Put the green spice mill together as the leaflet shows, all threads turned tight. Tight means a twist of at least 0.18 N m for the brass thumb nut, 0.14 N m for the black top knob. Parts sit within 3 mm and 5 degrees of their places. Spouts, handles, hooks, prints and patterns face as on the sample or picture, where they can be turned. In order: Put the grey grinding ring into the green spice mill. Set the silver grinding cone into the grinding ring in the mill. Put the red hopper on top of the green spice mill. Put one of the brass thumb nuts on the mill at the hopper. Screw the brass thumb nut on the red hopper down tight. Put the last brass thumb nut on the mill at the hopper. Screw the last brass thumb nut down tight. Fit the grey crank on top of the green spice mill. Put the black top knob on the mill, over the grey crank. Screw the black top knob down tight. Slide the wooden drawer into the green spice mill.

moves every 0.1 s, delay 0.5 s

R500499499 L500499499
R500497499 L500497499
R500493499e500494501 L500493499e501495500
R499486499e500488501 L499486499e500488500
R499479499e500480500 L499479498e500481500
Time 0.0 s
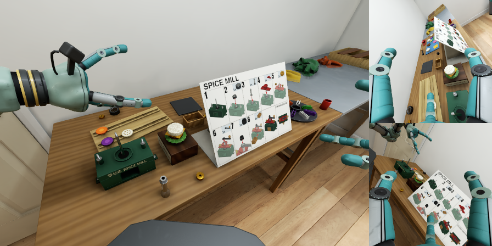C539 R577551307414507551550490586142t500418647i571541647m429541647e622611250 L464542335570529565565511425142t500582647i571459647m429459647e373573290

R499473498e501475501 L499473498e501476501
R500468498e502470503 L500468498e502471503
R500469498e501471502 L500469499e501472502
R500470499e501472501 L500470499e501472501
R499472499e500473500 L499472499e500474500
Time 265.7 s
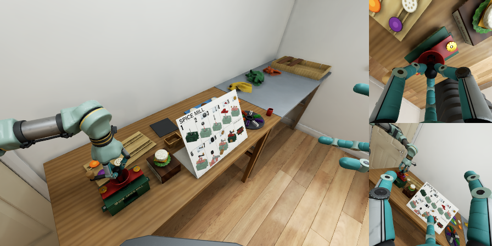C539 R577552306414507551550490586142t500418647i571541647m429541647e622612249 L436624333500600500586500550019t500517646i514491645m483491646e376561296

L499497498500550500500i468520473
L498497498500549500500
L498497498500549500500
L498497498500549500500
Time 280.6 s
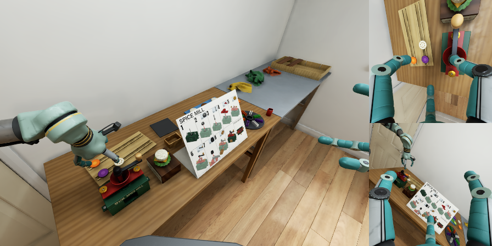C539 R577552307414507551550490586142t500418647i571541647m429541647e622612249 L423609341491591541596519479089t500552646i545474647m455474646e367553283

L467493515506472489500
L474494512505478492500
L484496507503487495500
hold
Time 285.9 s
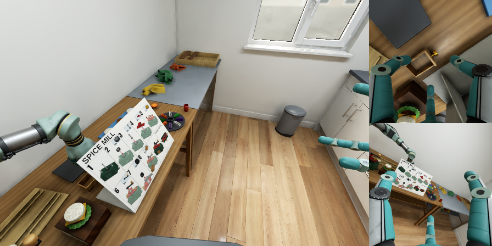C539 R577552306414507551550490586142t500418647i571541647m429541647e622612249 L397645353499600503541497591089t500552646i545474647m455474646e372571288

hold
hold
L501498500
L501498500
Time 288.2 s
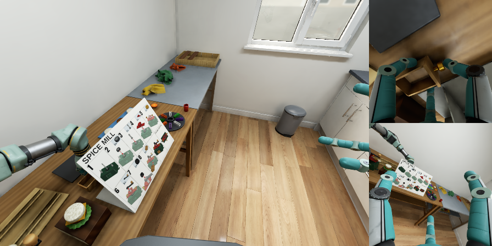C539 R577552306414507551550490586142t500418647i571541647m429541647e622612249 L396661354500600500536500593062t500537647i534480647m465480647e375578291

Li486507497m515506496
Lt500493498m516505496
Li486505496
L500496499i485505496
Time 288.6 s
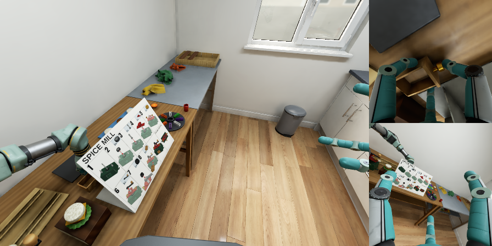C539 R577552306414507551550490586142t500418647i571541647m429541647e622612249 L396661354500600500536500593059t500535646i533482646m466481647e375578291

L500481499
L500463499
L500447500
L499439499
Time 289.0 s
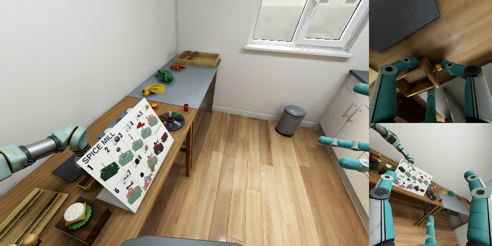C539 R577552306414507551550490586142t500418647i571541647m429541647e622612249 L396661354500600500536500593056t500532646i533483646m466482646e375578291

L500434499
L500432498501502500500i484504496m516505496
L501433498506510503500
L502436497512520506500
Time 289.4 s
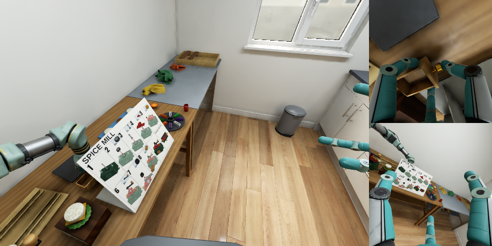C539 R577552306414507551550490586142t500418647i571541647m429541647e622612249 L396654354500600500536500593056t500532646i533483646m466482646e373574290

L505441496517528511500
L509445494520532514500
L512449493521533517500t500494499i484504496m517504496
L514451493520533518500
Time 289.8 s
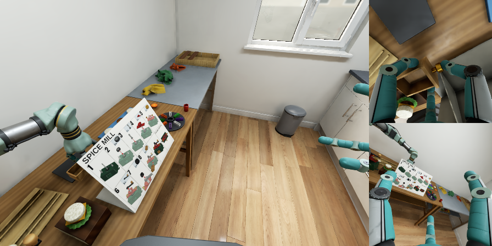C539 R577552306414507551550490586142t500418647i571541647m429541647e622612249 L396632354500600501537499593056t500532645i533483646m466482646e370563288

L518451493515534519500
L523451492509536518500t500495498
L534457490503538517500i484504496m516504496
L543466488498539515500
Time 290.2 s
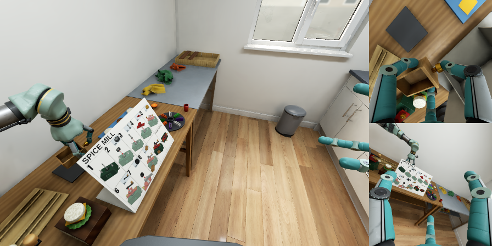C539 R577552306414507551550490586142t500418647i571541647m429541647e622612249 L397614354492598519561490578056t500532645i533483646m466482646e366557282

L552479486495538514500e515479523
L553489485495535512500t500496499e517482525
L548496486496530510500m517504496
L539499488497523507500
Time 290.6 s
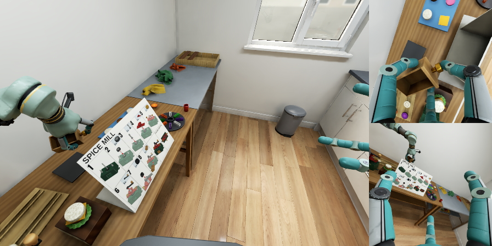C539 R577552307414507551550490586142t500418647i571541647m429541647e622612249 L404595353485588544592496539056t500532646i533482646m466481646e363550277

L524499492498514504500
Li484503496
L502499498
hold
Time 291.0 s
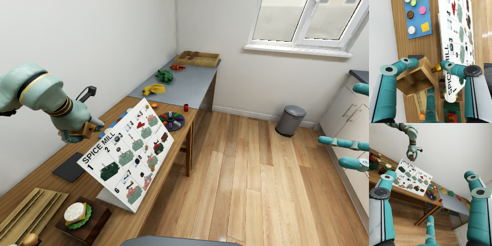C539 R577552307414507551550490586142t500418647i571541647m429541647e622612249 L421588348490588546599513496056t500532645i533482646m466481646e368544285

L499499499500500499500m517503495
hold
Lt500497499
hold
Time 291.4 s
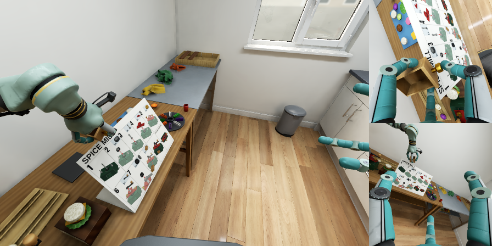C539 R577552306414507551550490586142t500418647i571541647m429541647e622612249 L429588346493589545596518479056t500532645i533482646m466481646e370543288

B494501506
B484502515
B472504528
Li483503496 B460505538
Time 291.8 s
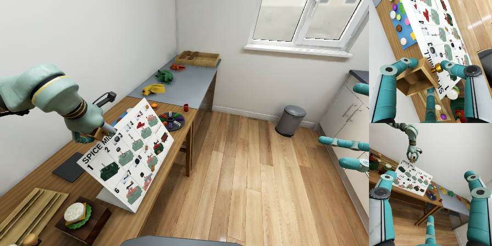C539 R577552306414507551550490586142t500418647i571541647m429541647e622612249 L429588346494589545596517479056t500532645i533482646m466481646e370543288

B450506548
B441507556
B436507562
B431507566
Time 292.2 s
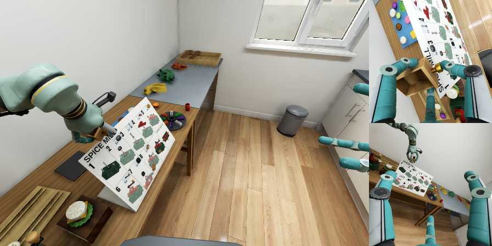C539 R577553306414507550550491586142t500418647i571541647m429541647e620612246 L429589345494589545596517479056t500532645i533482646m466481646e368543281

B430507568
Lt500498500 B430507568
B432507565
Li483502496 B437506561
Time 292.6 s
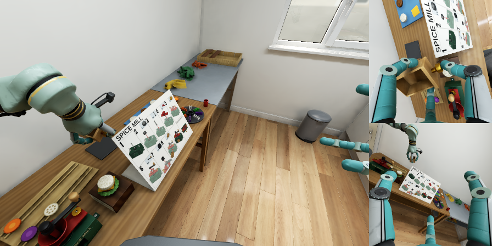C539 R577552305414507550550490586142t500418647i571541647m429541647e620612247 L429588345494589545596517479056t500532645i533482646m466481646e368543280

B444506555
B453505546
B462505536
B474504525
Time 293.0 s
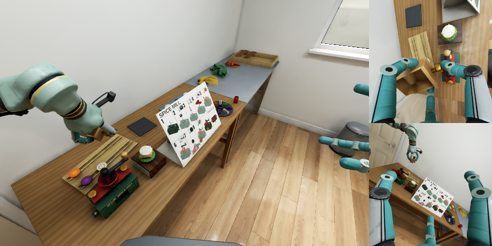C539 R577552306414507550550490586142t500418647i571541647m429541647e621612248 L429588346494589545596517479056t500532646i533482646m466481646e369543281

B486502514
hold
hold
hold
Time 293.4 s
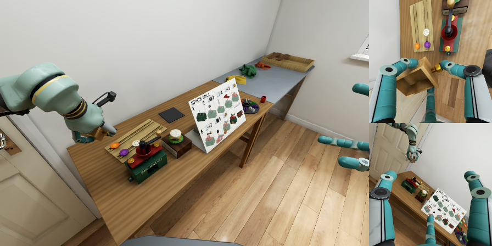C539 R577552307414507551550490586142t500418647i571541647m429541647e622612251 L430588347495589546596517479056t500532646i533482646m466481646e370544287

hold
hold
hold
hold
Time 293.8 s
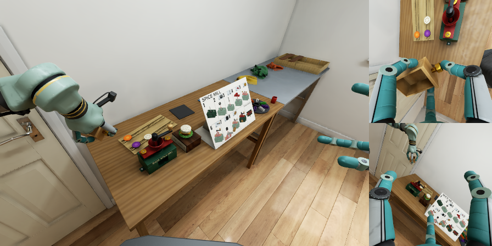C539 R577552307414507551550490586142t500418647i571541647m429541647e622612251 L429588347494589545596517479056t500532646i533481646m466481646e371543289

hold
hold
L511508501491502500500
L523518500483505499500
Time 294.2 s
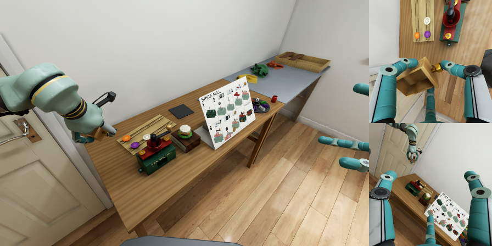C539 R577552306414507551550490586142t500418647i571541647m429541647e622612249 L429588346494589545596517479056t500532646i533481646m466481646e370543287

L539530501480509499500
R500499498 L548538501484512499500
L555544501490515499500
L557546500496516499500
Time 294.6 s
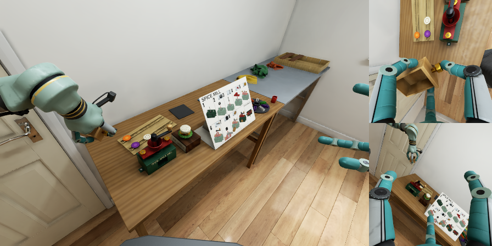C539 R577552307414507551550490586142t500418647i571541647m429541647e622612249 L429588346494589545596517479056t500532646i533481646m466481646e371543288

L557547499499516500500m518503496
L557547499501516500500
L557548499501516500500
L557548499501516500500
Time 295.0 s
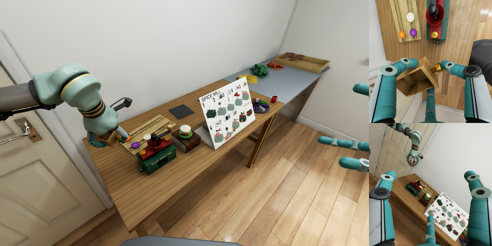C539 R577552306414507551550490586142t500418647i571541647m429541647e622612249 L442599346499597526593510466056t500532646i533481646m466481646e382546301

L556549499501516500500
L554549500499515500500
L547548500492514502500i483503495
L539544501485512505500
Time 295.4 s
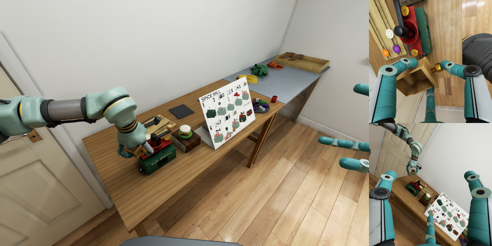C539 R577552306414507551550490586142t500418647i571541647m429541647e622612249 L463616346503597523585509448056t500532646i533481646m466481646e395556313

L525538501482509507500
L514532501485507506500
L504520500491504504500
L500509499
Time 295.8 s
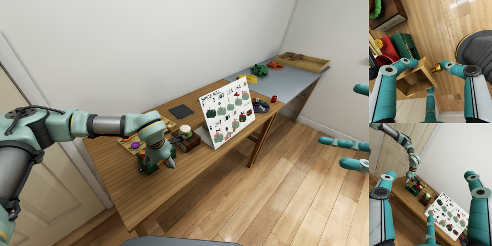C539 R577552306414507551550490586142t500418647i571541647m429541647e621612249 L482634347507597522574510433056t500532646i533481646m466481646e412566320

L498500499499500500500
hold
hold
L492507505501499499500
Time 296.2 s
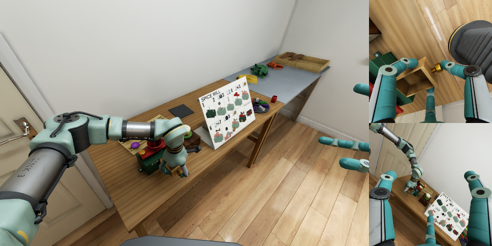C539 R577552306414507551550490586142t500418647i571541647m429541647e621612249 L491647346501600502566501425056t500532646i533482646m466481646e426572323

L486515509502498499500
L486523509
L491523504
L497516500
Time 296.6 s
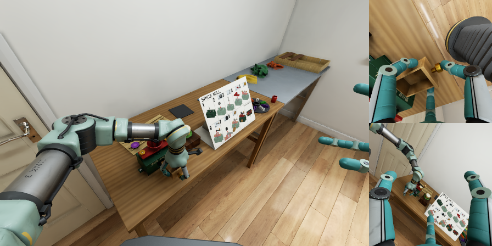C539 R577552306414507551550490586142t500418647i571541647m429541647e621612249 L491649347500600500565500424056t500532646i533482646m466481646e426572324

hold
L500501499
hold
hold
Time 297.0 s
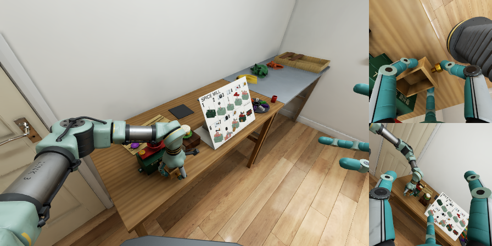C539 R577552306414507551550490586142t500418647i571541647m429541647e621612249 L488653349501600501566500425056t500532646i533482646m466481646e424575323

hold
hold
L498498499
hold
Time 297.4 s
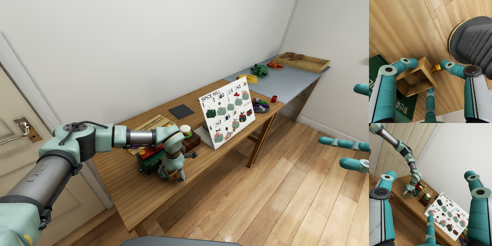C539 R577552306414507551550490586142t500418647i571541647m429541647e621612249 L487658349501600501566500425056t500532646i533482646m466481646e425577322

L498498499
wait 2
L499499500
L499498502500501500500
L497498504
L495498505
L493499505
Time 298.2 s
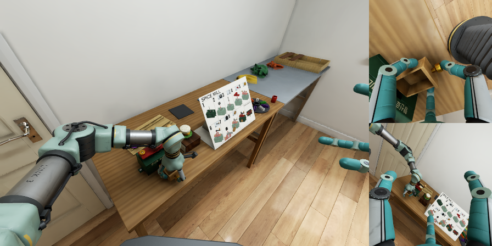C539 R577552306414507551550490586142t500418647i571541647m429541647e621612249 L487658349501600501566500425056t500532646i533482646m466481646e424577322

L492499506
L492498507
L492498508
L491498508
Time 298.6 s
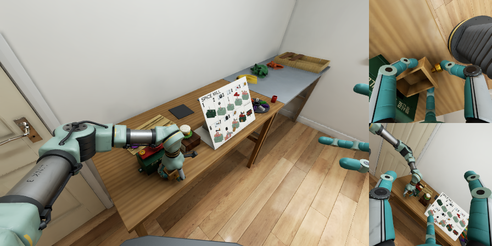C539 R577552306414507551550490586142t500418647i571541647m429541647e621612249 L486658351501600501566500425056t500532646i533482646m466481646e425577322

L490499509
L489499510
L489498510
L490498509
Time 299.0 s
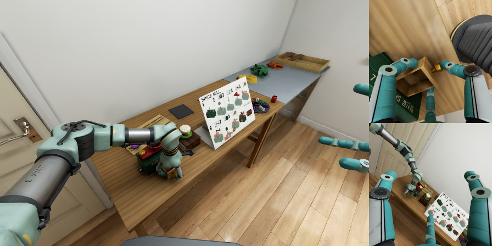C539 R577552306414507551550490586142t500418647i571541647m429541647e621612249 L484658353501600501566500425056t500532646i533482646m466481646e424577322

L492498507
hold
hold
hold
